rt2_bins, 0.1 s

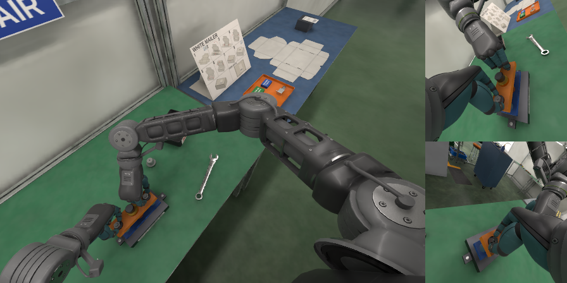R 485 -54 116, 0 -1 -100, -57 82 -1, 11, tips 16 29 124, 15 64 125, 6 45 64, -10 43 57. L 484 53 117, 0 1 -100, -59 81 1, 11, tips 17 -28 125, 15 -62 125, 6 -45 63, -11 -42 57. Base. Camera 204 -55 701, 35 -43 -83, -78 -63 0

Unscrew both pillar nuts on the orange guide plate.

0 128 128 128 128 127 95 227 128 128 128 128 128 128 128 128 128 128 127 129 128 128 128 128 128 96 226 128 128 128 128 128 128 128 128 128 128 128 129 128 128 128
